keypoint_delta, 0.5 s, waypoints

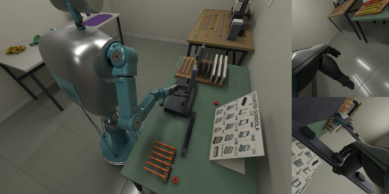R 244 641 610, 92 -2 -40, 40 -3 92, 33, tips 15 23 124, 24 71 125, 7 71 125. L -357 640 1054, 0 100 0, -56 0 -83, 96, tips 15 12 123, 23 -106 124, 6 -106 125. Base. Camera 1600, -4 74 67, 100 5 0

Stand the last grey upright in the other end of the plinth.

R500529501506498513494500486t499527492i498488497m499486496 L500500500 B500500500
